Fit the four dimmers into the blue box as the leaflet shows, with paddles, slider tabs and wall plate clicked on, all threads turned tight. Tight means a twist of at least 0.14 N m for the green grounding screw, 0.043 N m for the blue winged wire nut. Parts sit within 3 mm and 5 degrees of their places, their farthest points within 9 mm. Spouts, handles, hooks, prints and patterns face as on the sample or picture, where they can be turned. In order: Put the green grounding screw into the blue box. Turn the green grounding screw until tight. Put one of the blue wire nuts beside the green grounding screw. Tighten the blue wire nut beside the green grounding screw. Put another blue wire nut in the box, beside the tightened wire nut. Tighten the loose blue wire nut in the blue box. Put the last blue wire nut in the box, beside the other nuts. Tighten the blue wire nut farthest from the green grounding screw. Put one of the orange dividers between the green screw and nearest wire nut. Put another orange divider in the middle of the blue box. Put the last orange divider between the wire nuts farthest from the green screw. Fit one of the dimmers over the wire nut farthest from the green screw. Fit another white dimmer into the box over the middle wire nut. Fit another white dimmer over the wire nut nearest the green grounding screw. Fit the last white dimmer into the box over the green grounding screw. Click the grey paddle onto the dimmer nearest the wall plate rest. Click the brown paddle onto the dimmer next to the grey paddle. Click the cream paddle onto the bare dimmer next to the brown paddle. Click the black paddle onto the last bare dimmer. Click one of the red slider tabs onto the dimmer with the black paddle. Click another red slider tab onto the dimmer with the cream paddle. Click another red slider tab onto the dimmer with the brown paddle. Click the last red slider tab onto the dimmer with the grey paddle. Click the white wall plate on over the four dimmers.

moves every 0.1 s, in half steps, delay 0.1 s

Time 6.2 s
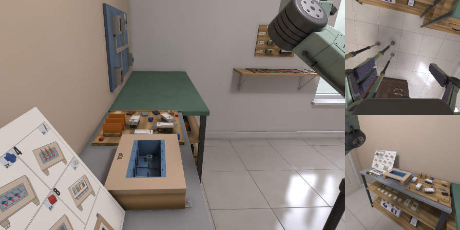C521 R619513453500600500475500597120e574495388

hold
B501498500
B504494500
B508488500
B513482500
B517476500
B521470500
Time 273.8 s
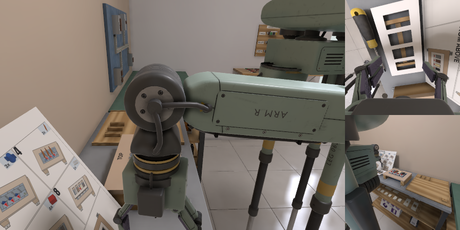C521 R498580311501600501400501506100e587527325

R499540470
R499526493499498501500
R500514500
hold
R499502501
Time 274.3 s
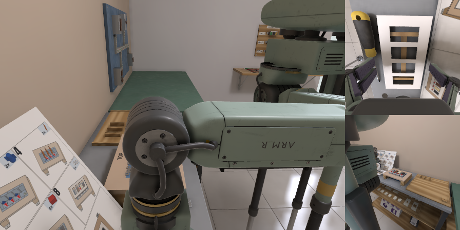C521 R499588305500600500400500492120e587531324

hold
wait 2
R499516501500502506500
R499534501499502510500
R500542500500500508500
R500534500
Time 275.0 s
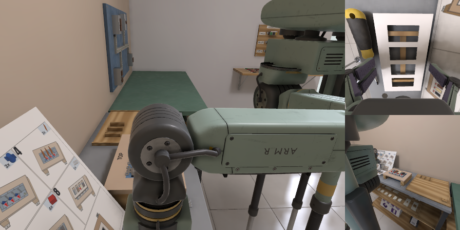C521 R498591305497600500400497493120e589533324

R497520500
R494508500
R494502500500500497500
R497502500500500494500
R500504500500500494500
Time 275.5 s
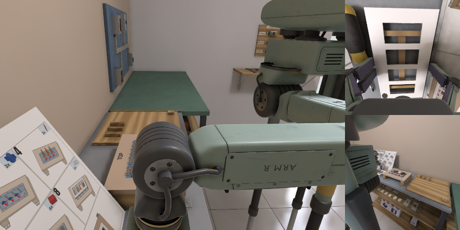C521 R497596305496600500400496493120e588536323

R500506500500500494500
R500508500500500494500
R500512500
hold
hold
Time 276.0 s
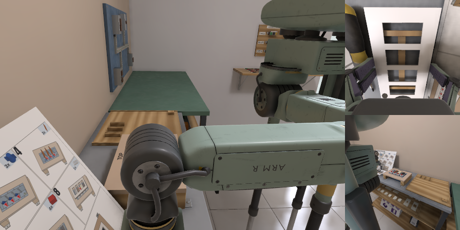C521 R497597305500600500400500493120e586536323

hold
R500502500
R500500500500500500490
hold
hold
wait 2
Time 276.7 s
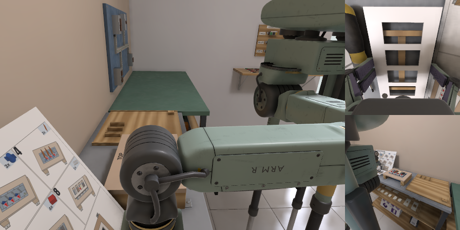C521 R497597305500600500400500493119e586536323

hold
R500496500
R500478500
R499454504
R497428523
